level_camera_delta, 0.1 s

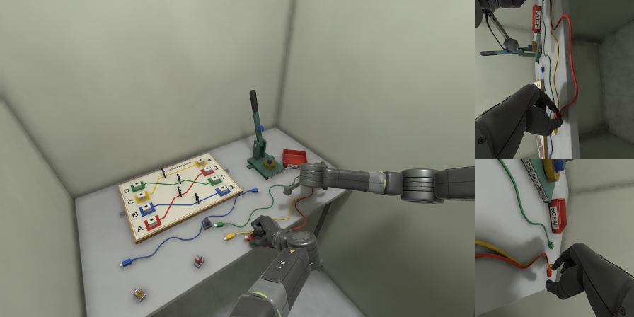R 349 629 623, 68 73 6, -8 0 100, 12, tips 15 27 125, 15 65 126, 7 44 75, -10 40 66, -22 39 60. L 59 652 394, -67 73 11, -16 0 -99, 0, tips 15 -36 124, 16 -59 125, 7 -44 65, -10 -41 58, -22 -40 53. Base. Camera 674, 1 63 78, 100 -1 0

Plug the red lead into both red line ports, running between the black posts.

R500500500500500500501t500500500i500500500m500500500r500500500l501500500 L480487494500500500501t501487496i502512496m500499497r500499499l500499498
